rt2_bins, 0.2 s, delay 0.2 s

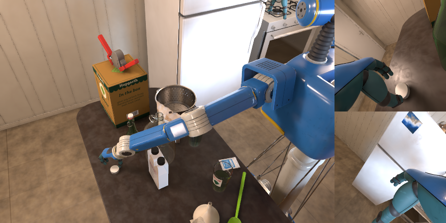R 519 -249 1397, 0 0 -100, 100 0 0, 96, tips 15 -12 123, 21 106 124, 4 106 125. L 283 848 958, 0 0 -100, -71 -70 0, 57, tips 15 -12 125, 24 -84 125, 6 -85 125. Base. Camera -493 945 2017, 64 -32 -69, -45 -89 0

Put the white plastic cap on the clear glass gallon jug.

0 128 128 128 128 128 128 0 128 128 128 128 128 128 128 128 128 128 128 127 128 128 128 93 128 128 128 128 128 128 128 128 128 128 128 128
